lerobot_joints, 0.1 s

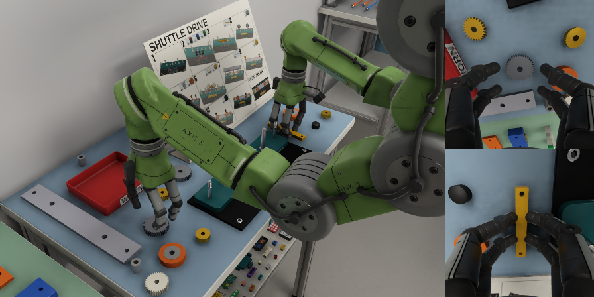R joints 9 -21 48 75 44 -126 -52, 430 -257 894, 0 -1 -100, 6 100 -1, 9, tips 18 -10 145, 18 15 145, -18 14 145, -18 -11 145. L joints 2 -8 41 75 52 -138 36, 481 210 934, 0 0 -100, -97 26 0, 54, tips 18 35 146, 18 -35 147, -18 -35 147, -18 35 147. Torso joints 827. Base. Camera 35 637 1530, 45 -67 -59, -82 -57 2
{"right_j1.pos": 9.4, "right_j2.pos": -21.5, "right_j3.pos": 47.8, "right_j4.pos": 74.8, "right_j5.pos": 43.9, "right_j6.pos": -125.8, "right_j7.pos": -51.6, "right_grip.pos": 7, "right_thumb_x.pos": 18.5, "right_thumb_y.pos": -9.6, "right_thumb_z.pos": 145.0, "right_index_x.pos": 18.4, "right_index_y.pos": 15.4, "right_index_z.pos": 145.4, "right_middle_x.pos": -18.4, "right_middle_y.pos": 14.2, "right_middle_z.pos": 145.5, "right_ring_x.pos": -18.4, "right_ring_y.pos": -10.9, "right_ring_z.pos": 145.4, "left_j1.pos": 1.8, "left_j2.pos": -8.4, "left_j3.pos": 41.2, "left_j4.pos": 75.3, "left_j5.pos": 52.4, "left_j6.pos": -138.0, "left_j7.pos": 35.8, "left_grip.pos": 43, "left_thumb_x.pos": 18.4, "left_thumb_y.pos": 34.7, "left_thumb_z.pos": 146.4, "left_index_x.pos": 18.4, "left_index_y.pos": -35.0, "left_index_z.pos": 147.0, "left_middle_x.pos": -18.4, "left_middle_y.pos": -34.7, "left_middle_z.pos": 146.9, "left_ring_x.pos": -18.4, "left_ring_y.pos": 35.0, "left_ring_z.pos": 146.6, "t1.pos": 827.2, "forward.pos": 0.0, "left.pos": 0.0, "turn_left.pos": 0.0}

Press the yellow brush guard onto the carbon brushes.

{"right_j1.pos": 8.6, "right_j2.pos": -23.8, "right_j3.pos": 52.6, "right_j4.pos": 75.3, "right_j5.pos": 46.9, "right_j6.pos": -130.7, "right_j7.pos": -46.0, "right_grip.pos": 0, "right_thumb_x.pos": 18.4, "right_thumb_y.pos": 18.1, "right_thumb_z.pos": 127.1, "right_index_x.pos": 18.4, "right_index_y.pos": -27.0, "right_index_z.pos": 116.9, "right_middle_x.pos": -18.4, "right_middle_y.pos": -28.1, "right_middle_z.pos": 116.0, "right_ring_x.pos": -18.4, "right_ring_y.pos": 30.0, "right_ring_z.pos": 116.5, "left_j1.pos": 1.8, "left_j2.pos": -8.5, "left_j3.pos": 41.2, "left_j4.pos": 75.4, "left_j5.pos": 52.4, "left_j6.pos": -137.9, "left_j7.pos": 35.8, "left_grip.pos": 43, "left_thumb_x.pos": 18.4, "left_thumb_y.pos": 34.9, "left_thumb_z.pos": 146.5, "left_index_x.pos": 18.4, "left_index_y.pos": -34.8, "left_index_z.pos": 147.0, "left_middle_x.pos": -18.4, "left_middle_y.pos": -34.7, "left_middle_z.pos": 146.9, "left_ring_x.pos": -18.4, "left_ring_y.pos": 35.3, "left_ring_z.pos": 146.7, "t1.pos": 827.2, "forward.pos": 0.0, "left.pos": 0.0, "turn_left.pos": 0.0}
